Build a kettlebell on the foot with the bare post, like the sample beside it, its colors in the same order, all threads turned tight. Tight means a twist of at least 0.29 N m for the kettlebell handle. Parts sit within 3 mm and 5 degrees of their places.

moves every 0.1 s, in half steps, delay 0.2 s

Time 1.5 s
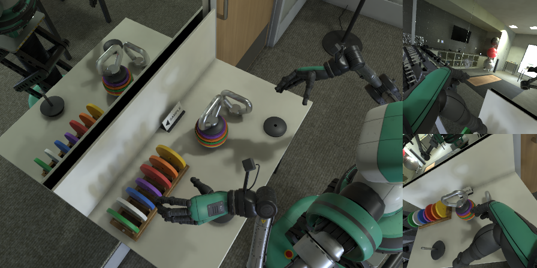C561 R567727414445549433438529573096t515488623i521606624m504606625r487607622l472604602e666759443 L475693318429548551569538561096t515512623i521394624m504394625r487393622l472396602e528748257

hold
R502492498e511484502 L502492498e497500507
R502476498e525456503 L503478495e494496520
R504456497502500502500e535428501 L505458493502500502500e491484528
R504446499e533420500 L503446495e490472532
R504444499e524424497 L502444498e488468535
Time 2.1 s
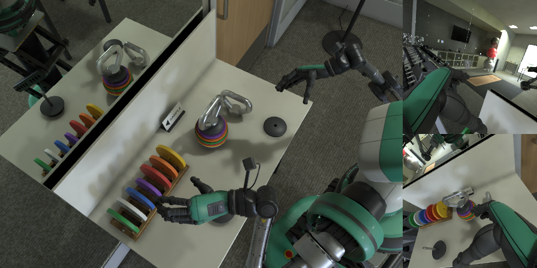C561 R567722414445550433438528573096t515488623i521606624m504606625r487607622l472604602e670751444 L476689317429547551569538561096t515512623i521394624m504394625r487393622l472396602e527747260

R500452500e520432496 L500450500e491470536
R498458502e517440495 L498460502e493478540
R496466503e517446493 L496466503e495488548
R498476502498500500500e521452492 L496476503e501500557
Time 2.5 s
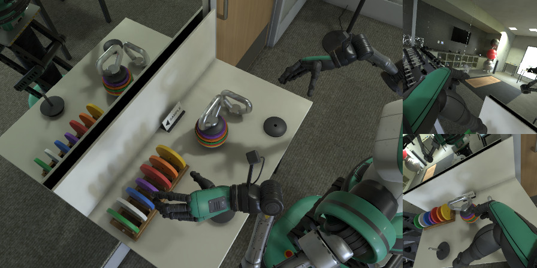C561 R568712414445550433437528573096t515488623i521606624m504606625r487607622l472604602e674737443 L476678317429547552569538561096t515512623i521394624m504394625r487393622l472396602e525741267

R498490502498500498500e519468492 L496490503500498498500e503510557
Le501512538
L498502502500500500500
hold
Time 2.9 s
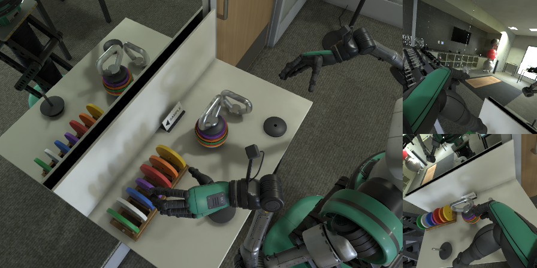C561 R568709414445549433438529573096t515488623i521606624m504606625r487607622l472604602e677730442 L476675318429548551569538561096t515512623i521394624m504394625r487393622l472396602e525742278

L500496498
B500500502
R502498500 B502500512
B505500529
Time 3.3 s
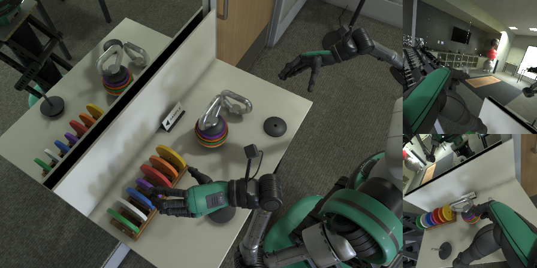C561 R567709414445549433438529573096t515488623i521606624m504606625r487607622l472604602e677730442 L475676318429548551569538561096t515512623i521394624m504394625r487393622l472396602e525742278

B509500547
B511500558
B511500560
B509500553
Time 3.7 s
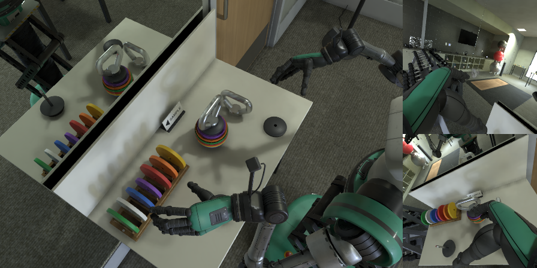C561 R556709408453549427430529565096t515488623i521606624m504606625r487607622l472604602e661730448 L476675302423548543562538569096t515512623i521394624m504394625r487393622l472396602e529742268

B506499538
B503499518
hold
hold
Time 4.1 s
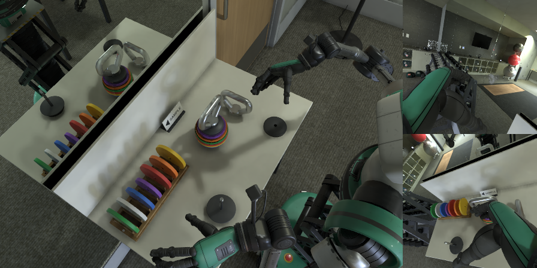C561 R545709401462550422423529556096t515488623i521606624m504606625r487607622l472604602e645730453 L477676286419548534554538575096t515512623i521394624m504394625r487393622l472396602e535742258

hold
hold
hold
R500498498498500500500
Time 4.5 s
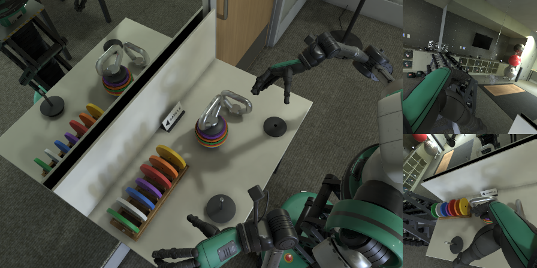C561 R545709401461549422423529557096t515488623i521606624m504606625r487607622l472604602e646730453 L478675286419548534554538575096t515512623i521394624m504394625r487393622l472396602e535742258

R498496492494500501500
R494494481486498501500
R490490469478496500500e491504498
R488486460467496500500e491504498
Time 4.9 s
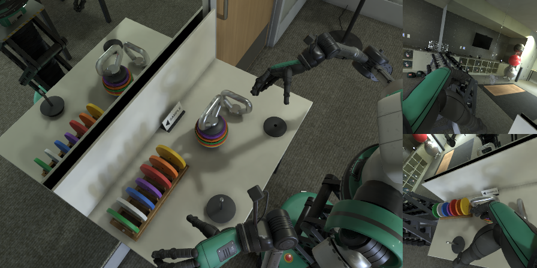C561 R545708400461547421423530556096t515488623i521606624m504606625r487607622l472604602e645730453 L477675286419548534554538575096t515512623i521394624m504394625r487393622l472396602e535742258

R487480452459496500500e489506496
R487476443449494498500e482512493
R484466440440492495500e478514492
R484462438431492493500e478516490
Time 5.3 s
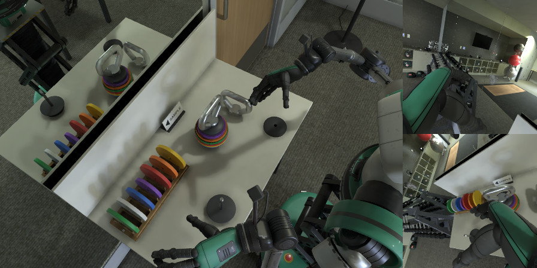C561 R542703389465522409421546541096t515488623i521606624m504606625r487607622l472604602e642732452 L477675286419548534554538575096t515512623i521394624m504394625r487393622l472396602e535742258

R484454440424492488500e476516490
R485450442415492482500e473518487
R482446448408490475500e471520485
R478444459403488470500e470520481
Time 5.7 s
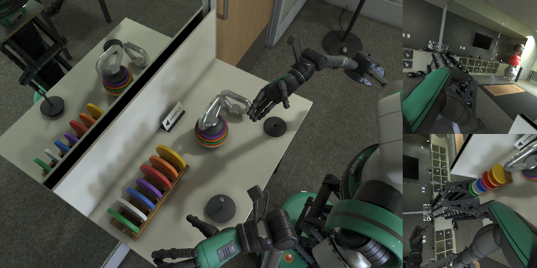C561 R539693376470475408425566506096t515488623i521606624m504606625r487607622l472604602e637736450 L477675286419548534554538575096t515512623i521394624m504394625r487393622l472396602e535742258

R472448471395486463500e468522480
R466456484390484456500e467524478
R456468496384484449500e465526476
R448484506381482443500e464526472
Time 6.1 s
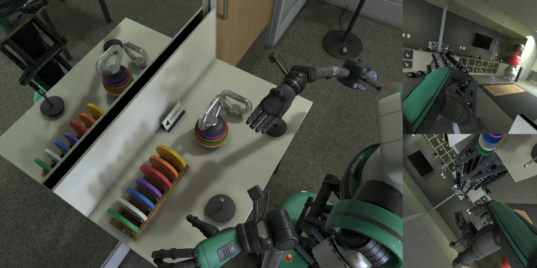C561 R533680371464426443445566449096t515488623i521606624m504606625r487607622l472604602e630740445 L477675286419548534554538575096t515512623i521394624m504394625r487393622l472396602e535742258

R439504510378480438500
R431530513377480434500
R427556510375480430500e463524464
R426578506370478425500e463516466
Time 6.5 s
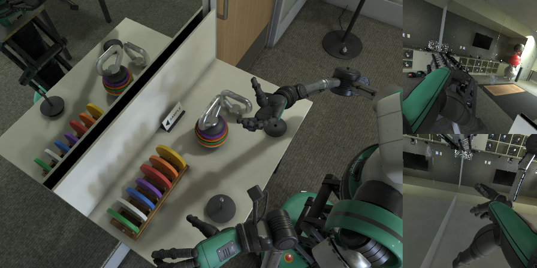C561 R520680375432426504476517404096t515488623i521606624m504606625r487607622l472604602e622745439 L477675286419548534554538575096t515512623i521394624m504394625r487393622l472396602e535742258

R431582499369476423500e460500473
R437576490371476423500e460484481
R447574480376478426500e457474486
R460576471378484428500e459468488
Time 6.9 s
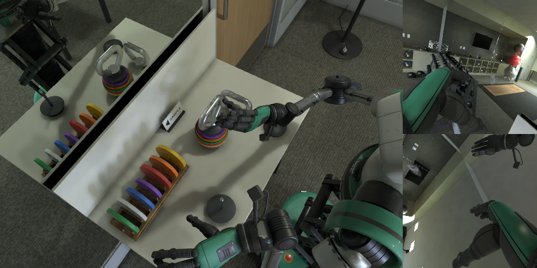C561 R504699376405493530479442421096t515488623i521606624m504606625r487607622l472604602e614746433 L477675286419548534554538575096t515512623i521394624m504394625r487393622l472396602e535742258

R471582465382492427500e461468487
R483580463384502427500e463466487
R493584473388512428500e471472487
R502578487393522431500e480480492
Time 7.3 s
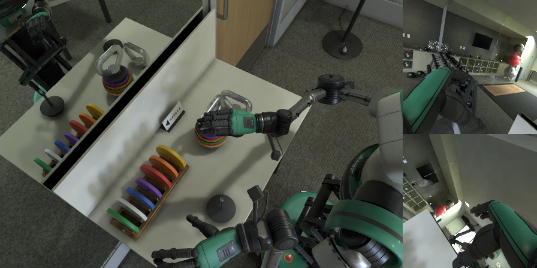C561 R497718368418557501443419483096t515488623i521606624m504606625r487607622l472604602e606740430 L477675286419548534554538575096t515512623i521394624m504394625r487393622l472396602e535742258

R506574501396532434500e487488494
R511568506400538436500e491492496
R517562505407542438500e493494495
R525554501417544439500e493494495
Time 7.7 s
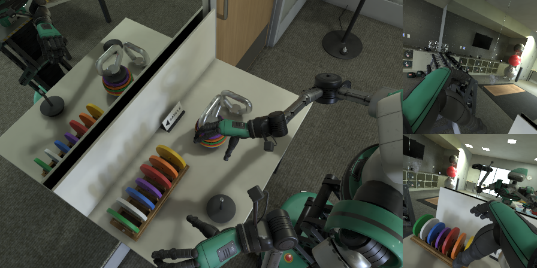C561 R500735366447576462418466545096t515488623i521606624m504606625r487607622l472604602e603738429 L477675286419548534554538575096t515512623i521394624m504394625r487393622l472396602e535742258

R530552498425546439500e493494495
R532544498434548441500e493492497
R534538498442548444500e493494497
R536534497451544446500e493496497
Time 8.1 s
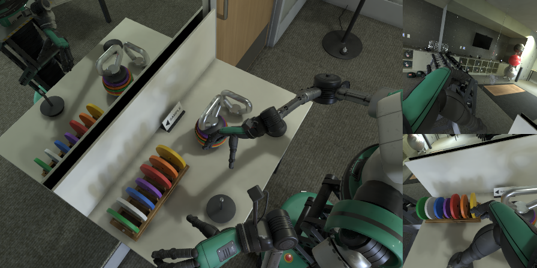C561 R506745365461566436437532571096t515488623i521606624m504606625r487607622l472604602e602737428 L477675286419548534554538575096t515512623i521394624m504394625r487393622l472396602e535742258

R536528497458542449500e495496497
R536522497464538452500e495494497
R536516495471534455500e495494497
R536514495476532460500e495496497
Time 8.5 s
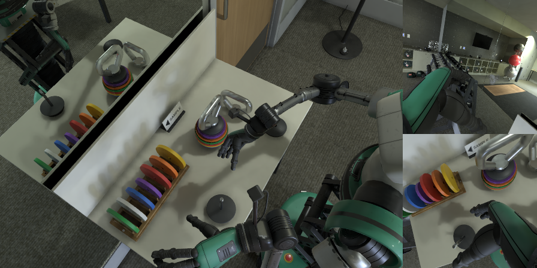C561 R513751364463559428479570568096t515488623i521606624m504606625r487607622l472604602e601736428 L477675286419548534554538575096t515512623i521394624m504394625r487393622l472396602e535742258

R532510496481528465500e498498498
R528508499484522470500e498498498
R522506498489518474500e498498498
R518504499492514479500e498498498
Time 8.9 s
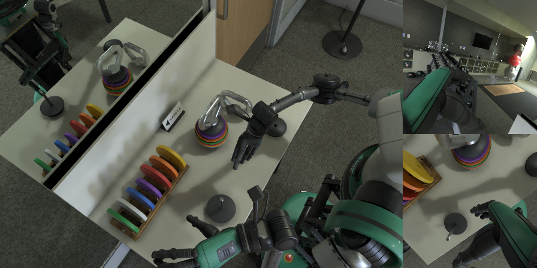C561 R520753363463557427511581558096t515488623i521606624m504606625r487607622l472604602e601736427 L477675286419548534554538575096t515512623i521394624m504394625r487393622l472396602e535742258

R514502497495510485500
R510500500496506491500
hold
hold
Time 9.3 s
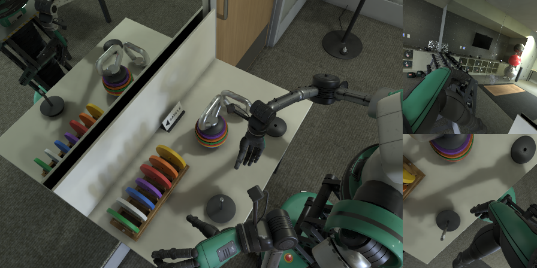C561 R523754363464558427525581553096t515488623i521606624m504606625r487607622l472604602e600735427 L477675286419548534554538575096t515512623i521394624m504394625r487393622l472396602e535742258

R500500500
hold
Rt500501500i500499500m500499500r500499500l500499500 L500500500t500499500i500501500m500501500r500501500l500501500
R498506500t500506501i500494501m500493500r500493500l500495503 L498512513501498496500t500494501i500506501m500507500r500507500l500505503
R496512501t500511501i500489501m500488500r500488500l500492504 L497530529502494487500t500489501i500511501m500512500r500512500l500508504
R496514501t500515501i500486501m500488500r500488500 L497536535503492485500t500485501i500514501m500512500r500512500
